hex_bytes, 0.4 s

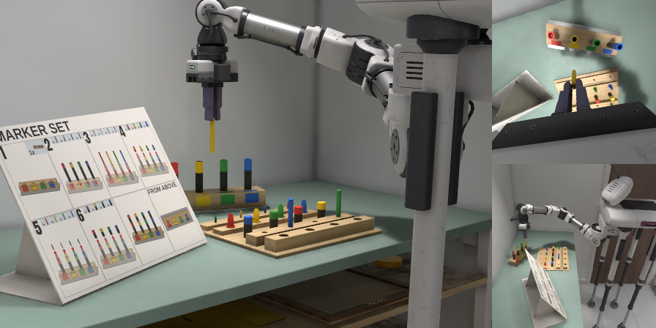R -73 197 1796, 0 100 -3, 76 2 65, 9. Base. Camera 429, 0 17 99, 100 -1 0

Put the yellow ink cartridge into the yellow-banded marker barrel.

B0D8E68727FA7F8801ECE800800800
